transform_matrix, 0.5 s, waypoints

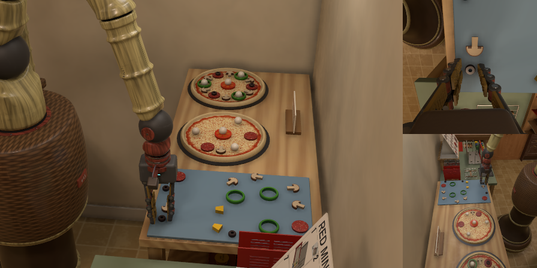R 468 -95 32, 1 0 -100, 99 17 1, 31. Base. Camera 827 -1168 1042, -19 81 -56, 97 22 0
matrix: -0.172 0.985 0.006 0.468 0.985 0.172 -0.004 -0.095 -0.005 0.005 -1.000 0.032; gripper: 0.031
base: 0.000 0.000 0.000

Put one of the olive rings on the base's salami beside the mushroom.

matrix: -0.163 0.987 0.005 0.468 0.987 0.163 0.003 -0.096 0.002 0.006 -1.000 0.033; gripper: 0.018
